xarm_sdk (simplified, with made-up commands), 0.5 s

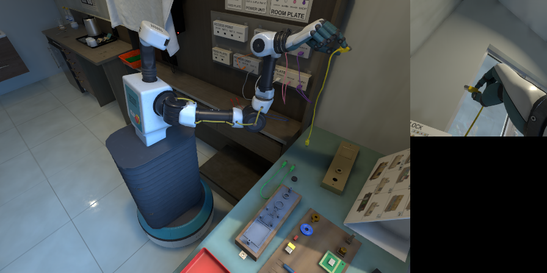R 383 -623 1374, 25 -89 -37, 4 -38 93, 1, tips 16 35 125, 16 57 126, 7 45 64, -11 43 57, -22 42 52. Base. Camera -280 -897 1643, 41 61 -68, 79 -61 -7
arm.set_servo_cartesian([383.0, -622.8, 1373.8, 112.0, -3.5, 13.9])
arm.set_gripper_position(13)
arm.move_thumb(15.9, 34.7, 124.7)
arm.move_index(15.8, 57.4, 125.8)
arm.move_middle(6.6, 45.0, 64.3)
arm.move_ring(-10.5, 42.8, 56.9)
arm.move_little(-22.1, 41.7, 51.6)
base.move(0.0, 0.0, 0.0)

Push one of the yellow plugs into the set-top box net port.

arm.set_servo_cartesian([383.8, -617.8, 1375.9, 111.9, -3.5, 14.0])
arm.set_gripper_position(0)
arm.move_thumb(16.0, 42.5, 122.6)
arm.move_index(16.8, 49.5, 123.0)
arm.move_middle(6.6, 44.9, 64.1)
arm.move_ring(-10.7, 43.0, 56.7)
arm.move_little(-21.7, 41.7, 51.7)
base.move(-6.9, 86.6, 2.8)
